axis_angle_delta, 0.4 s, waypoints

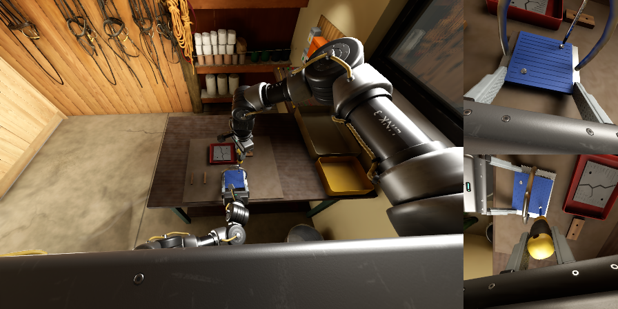R 541 -60 215, 0 0 -100, 90 44 0, 32. L 458 -33 33, 82 0 -57, 0 -100 1, 101. Base. Head -2 55. Camera 122 -3 820, 57 -2 -82, -4 -100 0

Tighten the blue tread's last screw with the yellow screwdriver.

right position: -0.1 0.0 -0.2; rotation: 0.00 0.01 1.00 1.0; gripper: 0.0
left position: 0.0 0.0 0.0; rotation: 0.47 -0.87 0.19 0.3; gripper: 9.1
base: 0.0 0.0 0.0
